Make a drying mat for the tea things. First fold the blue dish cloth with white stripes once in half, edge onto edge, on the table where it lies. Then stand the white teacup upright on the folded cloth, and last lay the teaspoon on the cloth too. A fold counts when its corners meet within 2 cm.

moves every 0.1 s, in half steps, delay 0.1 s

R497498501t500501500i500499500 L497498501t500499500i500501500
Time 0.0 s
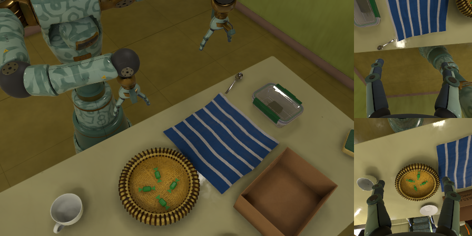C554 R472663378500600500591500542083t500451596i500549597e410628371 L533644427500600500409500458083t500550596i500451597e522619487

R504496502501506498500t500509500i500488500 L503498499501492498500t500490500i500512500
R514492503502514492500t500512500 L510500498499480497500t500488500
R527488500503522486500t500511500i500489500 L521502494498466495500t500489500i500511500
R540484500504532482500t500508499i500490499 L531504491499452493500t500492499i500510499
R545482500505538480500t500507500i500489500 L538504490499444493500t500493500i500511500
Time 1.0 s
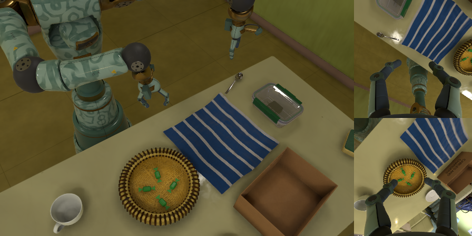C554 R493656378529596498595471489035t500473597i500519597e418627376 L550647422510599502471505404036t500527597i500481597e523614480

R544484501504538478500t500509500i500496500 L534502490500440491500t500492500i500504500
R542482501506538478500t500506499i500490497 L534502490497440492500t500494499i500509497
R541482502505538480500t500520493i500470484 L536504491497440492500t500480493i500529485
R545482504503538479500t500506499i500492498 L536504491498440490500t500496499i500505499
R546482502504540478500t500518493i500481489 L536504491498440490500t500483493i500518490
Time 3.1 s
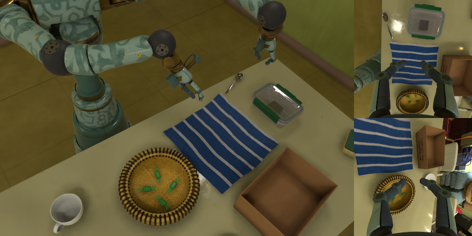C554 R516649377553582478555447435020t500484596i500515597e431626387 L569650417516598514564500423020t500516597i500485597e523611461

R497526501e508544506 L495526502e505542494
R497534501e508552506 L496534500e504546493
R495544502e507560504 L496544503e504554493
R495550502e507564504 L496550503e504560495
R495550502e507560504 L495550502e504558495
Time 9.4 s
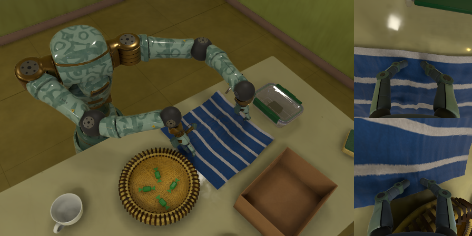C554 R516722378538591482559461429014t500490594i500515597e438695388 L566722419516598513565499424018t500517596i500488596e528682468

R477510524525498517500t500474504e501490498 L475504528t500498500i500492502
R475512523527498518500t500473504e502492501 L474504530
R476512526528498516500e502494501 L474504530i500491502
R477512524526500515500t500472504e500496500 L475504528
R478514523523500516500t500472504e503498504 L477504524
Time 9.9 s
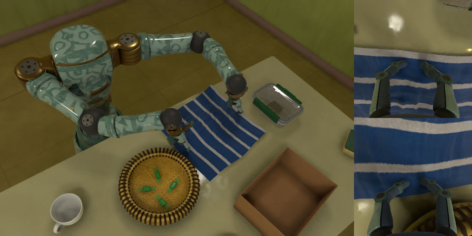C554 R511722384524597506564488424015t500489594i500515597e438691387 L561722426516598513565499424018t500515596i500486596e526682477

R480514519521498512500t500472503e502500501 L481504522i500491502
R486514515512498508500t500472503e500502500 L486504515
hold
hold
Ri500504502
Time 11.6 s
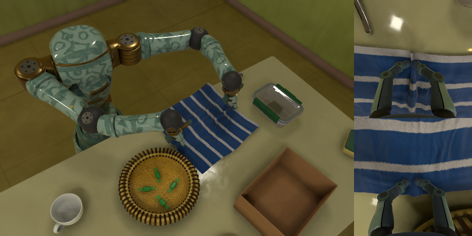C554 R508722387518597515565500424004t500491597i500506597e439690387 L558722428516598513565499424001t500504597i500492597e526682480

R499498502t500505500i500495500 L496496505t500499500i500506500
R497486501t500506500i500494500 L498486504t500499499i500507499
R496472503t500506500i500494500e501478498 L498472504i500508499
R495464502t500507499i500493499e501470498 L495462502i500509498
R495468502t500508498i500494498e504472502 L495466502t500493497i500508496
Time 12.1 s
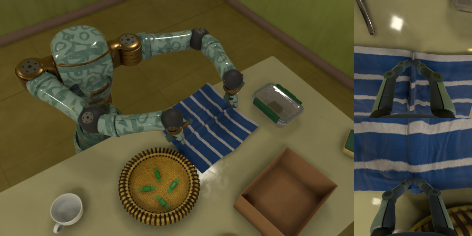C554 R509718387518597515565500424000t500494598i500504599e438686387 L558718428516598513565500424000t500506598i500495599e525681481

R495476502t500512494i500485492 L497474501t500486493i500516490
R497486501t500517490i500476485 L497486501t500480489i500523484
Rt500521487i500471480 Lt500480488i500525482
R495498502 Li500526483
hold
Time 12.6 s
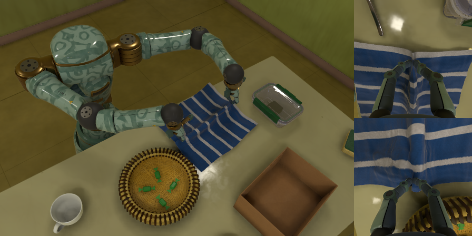C554 R509714387518597515565500424000t500494598i500504599e439684387 L558714428516598513565500424000t500505598i500495598e526681480

hold
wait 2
L496498503
L495496502
hold
hold
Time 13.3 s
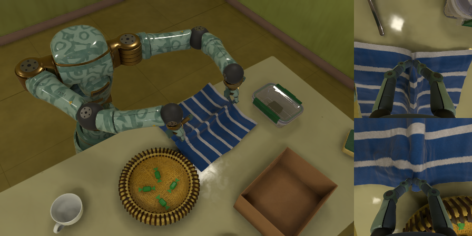C554 R509714387518597515565500424000t500494598i500504599e438684387 L558713429516598513565500424000t500505598i500495598e525681480

hold
R497480501499500497500 L498480499
R498460499497502496500 L500460496498500499500
R500442491492504489500 L507442486495502493500
R503428484486504482500 L515428474490506488500
R506424478482506478500e491454491 L519424465489508486500
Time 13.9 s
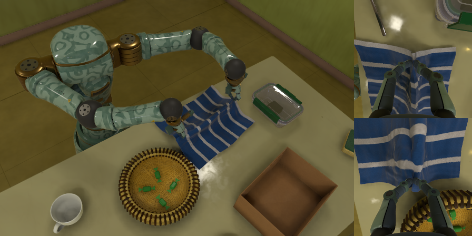C554 R510704385524597510563492423000t500494598i500504599e438678385 L560704426519598510564495423000t500505598i500495598e526679476

R510424476480508477500 L521424461487508485500
R510426476480508477500 L521426461486508484500
R509432478480506477500 L520432463486508484500
R506446483485504481500 L515446469491506487500
R503464490491504487500 L509464482494504490500
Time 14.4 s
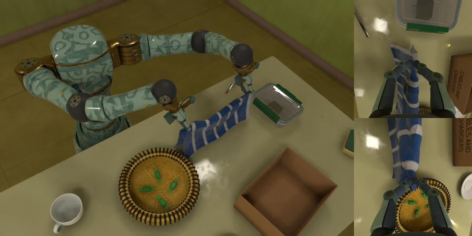C554 R513685378544589491554466423000t500494598i500504599e435668384 L566684415533594496556477420000t500505598i500495598e527674466

R493490505497504496500 L496490503497504496500
R481514522504502506500 L483512521504502502500
R471532537512500512500 L471532537506500505500
R466544548516500517500 L464544547508500506500
R463550549516502517500 L464550551509500509500
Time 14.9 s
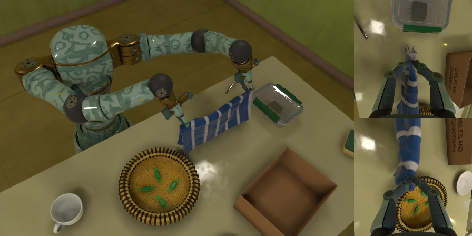C554 R510687383541591493554470421000t500494598i500504599e433672381 L563687419533594497554478419000t500505598i500495598e527677474

R463552549514502516500 L465552549509500509500
R466554548514502516500 L464552547509500509500
R466556546513502515500e496536494 L465554545508500511500
R466558546512500512500e493536492 L466556546508500511500
R466558546510500512500 L466558546509500509500
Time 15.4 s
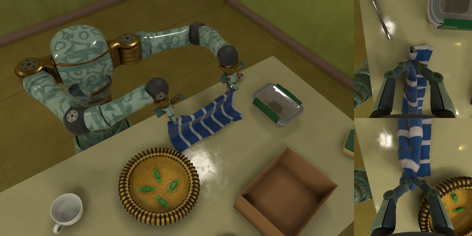C554 R501702396527596505555489417000t500494598i500504599e431682378 L554702433524597505556490418000t500505598i500495598e523680489

R467556544509500509500 L467558544507500508500
R469556541508500506500 L471556541505500507500e482508538
R472546535507500504500 L474544534504500506500e483508530
R477534529 L477532529503500504500e486506524
R481524524502500501500 L481524524
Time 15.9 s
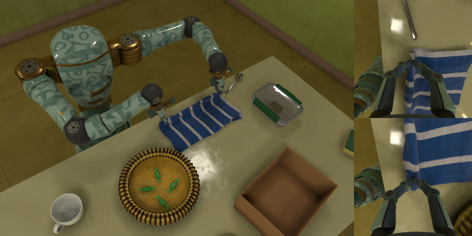C554 R493717407521597513556499417000t500494598i500504599e428693377 L547717444518598511556499417000t500505598i500495598e517681499

R486516520 L486518520
R490508511 L489508513
R494502504
hold
hold
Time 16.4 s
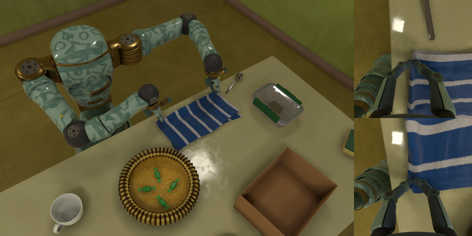C554 R491721411520597513556500417000t500494598i500504599e428694377 L544720447518598511556499417000t500505598i500495598e515681502

hold
hold
R500498500
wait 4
Le502484496
Le500470496
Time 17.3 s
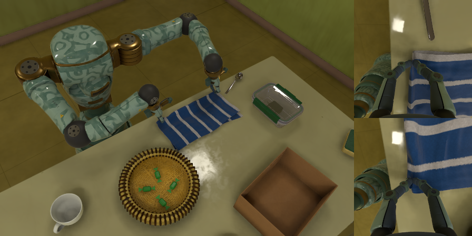C554 R491721410520597513556500417000t500494598i500504599e428694377 L544720447518598511556499417000t500505598i500495598e515680502

Le501468494
Le501474494
Le500470496
Le499468493
Le500468491
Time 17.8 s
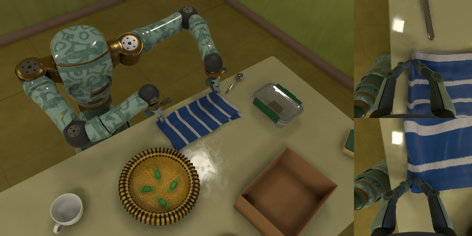C554 R491720410520597513556500417000t500494598i500504599e428694377 L544720447518598511556499417000t500505598i500495598e515671501

Le498464490
Le497460488
Le498462486
Le497460483
Le495456478
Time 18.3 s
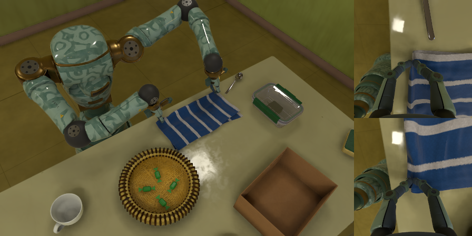C554 R491720410520597513556500417000t500494598i500504599e428694377 L544720447518598511556499417000t500505598i500495598e513660498

Le494450472
Le493450470
Le493452465
L500498500505500504500e500468464
L501498498511500510500e513494469
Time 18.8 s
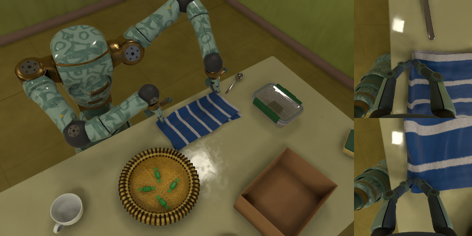C554 R491720410520597513556500417000t500494598i500504599e428694377 L544720447517598512556500417000t500505598i500495598e511647490

L500498496518500513500
L501498494522500515500
L503500495523500516500
L503500495523500516500
L503498495523500516500t500481489
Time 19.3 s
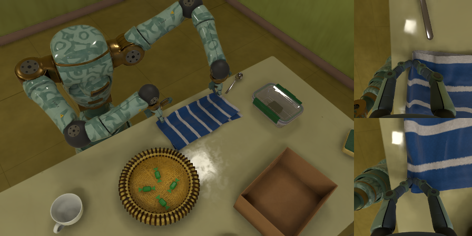C554 R491721410520597513556500417000t500494598i500504599e428694377 L545720446504595530555523420000t500505598i500494598e517651481

L503498495523502516500
L503498495523502516500
L503498495523500516500
L501498494522500515500
L500498496519500511500
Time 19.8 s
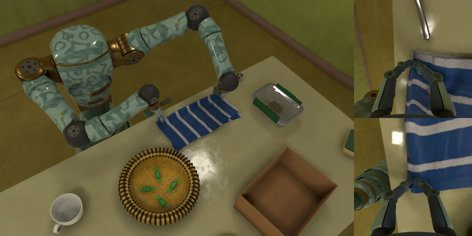C554 R491721410520597513556500417000t500494598i500504599e428694377 L547720444490585551548549428000t500505597i500494598e522654469

L499498497513500509500
hold
L497498501
hold
hold
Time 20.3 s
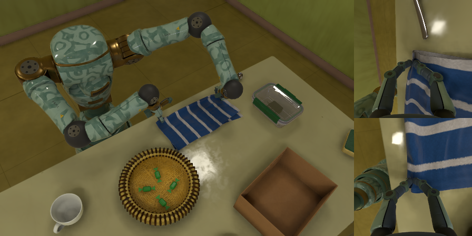C554 R491721410520597513556500417000t500494598i500504599e428694377 L547720443486580558546557432000t500505597i500494598e522655465

hold
hold
L498496504
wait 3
R497482501499500497500 L496480503493500492500
R496462503500500496500 L496460505486500484500
R496446505500500496500 L492446507481502480500
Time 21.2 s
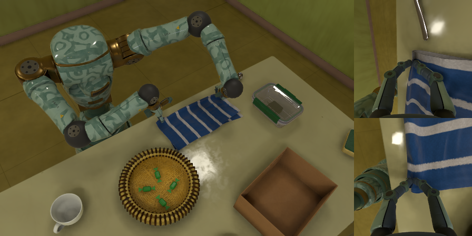C554 R491718410521597513556499417000t500494598i500504599e428692377 L547717443489583555548553430000t500505597i500494598e521652470

R496436503500500496500 L491434509477502475500
R496428505501500494500 L490426511475502474500
R494424504499500493500e500444496 L487422514477502475500
R494422504499500493500e499432497 L487420514477502475500
R494422504501500494500e499442502 L488420514475502474500
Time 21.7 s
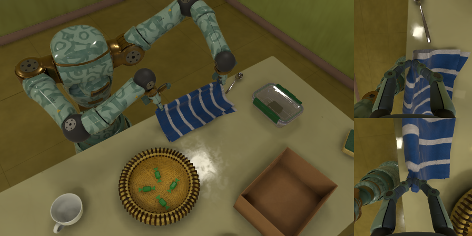C554 R491699411526596513556496417000t500494598i500504599e429679376 L545699446510593535555524420000t500505598i500494598e510643487

R496422505501498494500e495438502 L488422514477502475500
R496426505501500494500e493440505 L488426514478502476500
R496440505500500496500 L490440511483500480500
R497462501500500496500 L493460505486500487500e489504522
R505490489499500497500 L504490493e517520506
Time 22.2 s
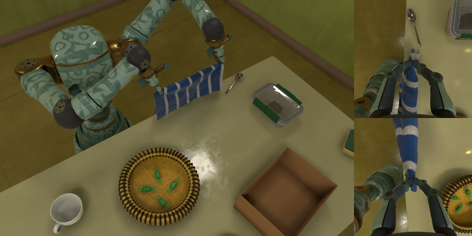C554 R490681412531594513556493417000t500494598i500504599e428667377 L543680449530594515556495418000t500505598i500494598e500640498

R513516478496500500500 L512516479497502501500e534522485
R522536464493500501500 L525534463499500506500
R528546456493500501500 L529544454498500508500
R531552451493502501500 L531552451498500508500
R530554452493502501500 L532554453498500508500
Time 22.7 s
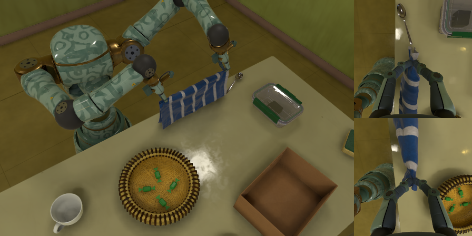C554 R496688403531595509555489417000t500494598i500504599e429671377 L550688440527595513556495417000t500505598i500494598e511646490

R529554454492500503500 L531556455501500507500
R529556454492500503500 L529558454501500507500
R528558456493500501500 L528558456499500506500
R527560458494500499500 L527558458499502506500
R527560458495500497500 L526560460498502504500
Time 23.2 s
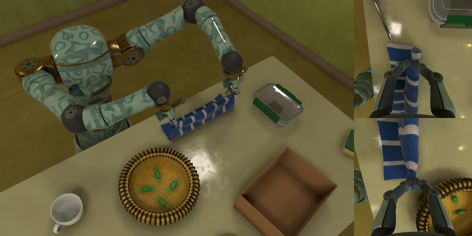C554 R505705390529596502555485418000t500494598i500504599e432679379 L559704426520597513556499417000t500505598i500494598e520652474

R526558461493500496500 L526558461496500503500
R520546468493502496500 L521548466
R515534474 L516536472499500502500
R511524477496500498500 L513524478
R509518482 L511516483
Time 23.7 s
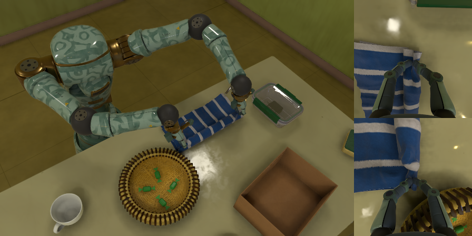C554 R512718380531595497554480418000t500494598i500504599e436684383 L565718416517598512556500417000t500505598i500494598e523657461

R504510491498500499500 L504508493
R498502499498500499500
hold
hold
L497498501
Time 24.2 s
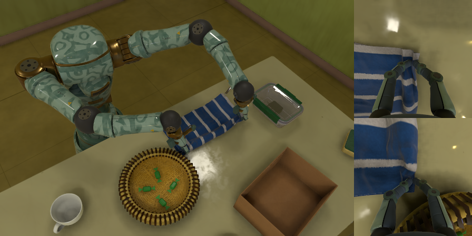C554 R513720378531595496554479419000t500494598i500504599e436685384 L567720414517598511556500417000t500505598i500494598e523658459

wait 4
R494498504
hold
hold
hold
Lt500484490i500523485
Lt500495496i500510493
Lt500508499i500494498
Lt500513499i500488499
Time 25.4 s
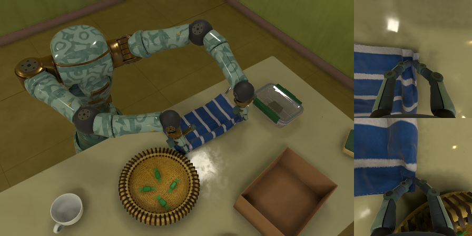C554 R513720378531595496554479419000t500494598i500504599e436685384 L567720414517598511556500417000t500505597i500494597e523658459

Lt500514500i500486500
Lt500508500i500490500
Li500496500
hold
L496496503
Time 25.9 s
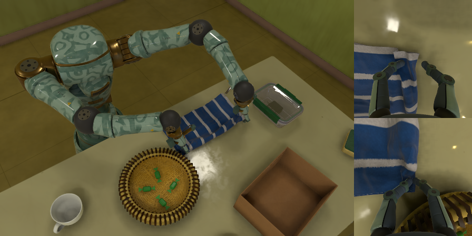C554 R513720378531595496554479419000t500494598i500504599e436685384 L567720414517598511556500417025t500518596i500482597e523658459

L496494503
L495490502
L494488504
L495488506
L494488508
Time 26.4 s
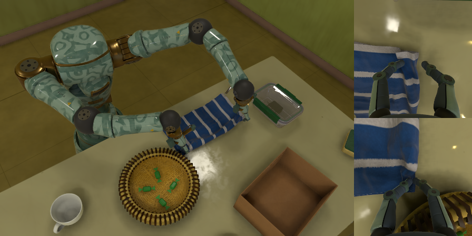C554 R513720378531595496554479419000t500494598i500504599e436685384 L566718415517598511556500417025t500518596i500482597e523657460

L493490505
L494492504
hold
hold
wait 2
L495506502t500497499i500504499
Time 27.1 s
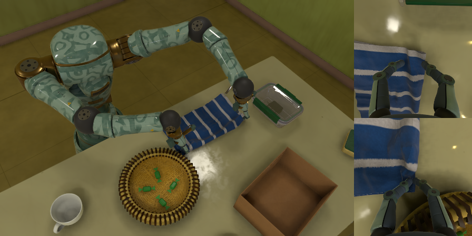C554 R513720378531595496554479419000t500494598i500504599e436685384 L566717416517598511556500417025t500518596i500482597e523656461

L496512500t500492498i500511497
L496514500t500497499i500504499
L496512500t500493498i500511497
L497510501t500503502i500496502
L497508501
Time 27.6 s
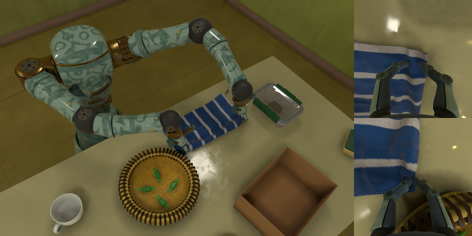C554 R513720378531595496554479419000t500494598i500504599e436685384 L566721415517598511556500417010t500512595i500491595e523658460

Lt500504502
L496498503
Li500497500
Lt500501500
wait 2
Lt500501500
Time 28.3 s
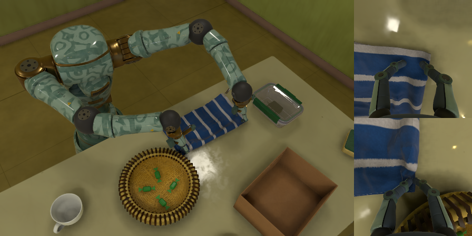C554 R513720378531595496554479419000t500494598i500504599e436685384 L565722415517598511556500417020t500516596i500486597e523658460

hold
Li500500501
Lt500501500
hold
hold
L496500503
L496502503i500499500
Lt500499500
R497498501 L497502501
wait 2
L497496501
L498494499
L500494496
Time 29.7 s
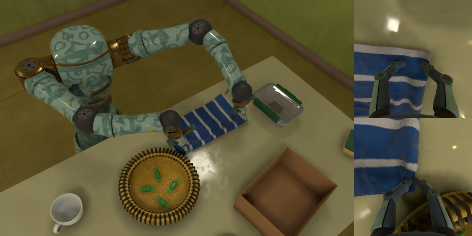C554 R513720378531595496554479419000t500494598i500504599e436685384 L566722415517598512556500417020t500515596i500485597e523658459

L501494494t500501500
L500498496
L498502499
L497502501
L496502503
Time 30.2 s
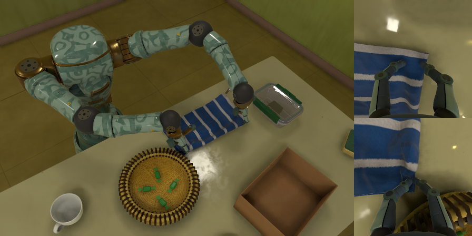C554 R513720378531595496554479419000t500494598i500504599e436685384 L566722414517598511556500417021t500516596i500484597e523658458

Li500501500
Lt500496500i500505500
L500500500
L501500498t500496500
L500500496t500496500i500504500
L500500496t500496500i500504500
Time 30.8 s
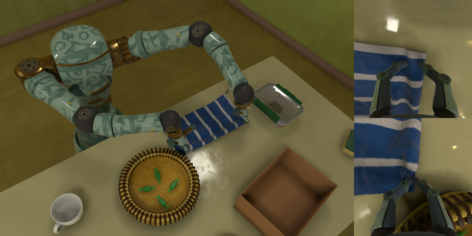C554 R513720378531595496554479419000t500494598i500504599e436685384 L567722413517598511556500417012t500512596i500489596e523658456

L502500496t500496500
L501500498t500496500i500504500
L499500497t500496501i500504501
Lt500496501
L497500501t500496500i500504500
